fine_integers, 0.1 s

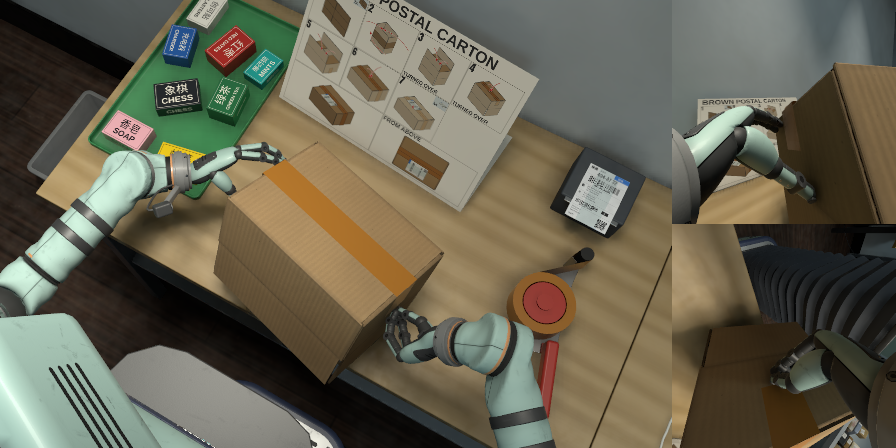R 360 -146 182, 50 69 -52, -84 24 -49, 0, tips 12 32 104, 18 40 105, 4 36 101. L 440 141 188, 11 -84 -53, -87 18 -46, 81, tips 11 12 102, 16 -89 104, 3 -90 105. Base. Camera 90 -176 1245, 31 16 -94, 49 -87 1
36040,-14580,18213,-14922,15177,1986,0,1243,3208,10428,1809,3981,10466,388,3586,10069,44003,14100,18803,13003,-20635,12275,8060,1096,1202,10210,1641,-8899,10369,329,-9025,10499,0,0,0

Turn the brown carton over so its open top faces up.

36361,-14243,18901,-14976,15072,2032,0,1232,3785,10280,1863,4098,10469,334,4112,10488,44009,13518,19498,13638,-19955,10651,8060,1924,1082,10240,2175,-8716,10462,336,-9005,10503,-7,3,-1
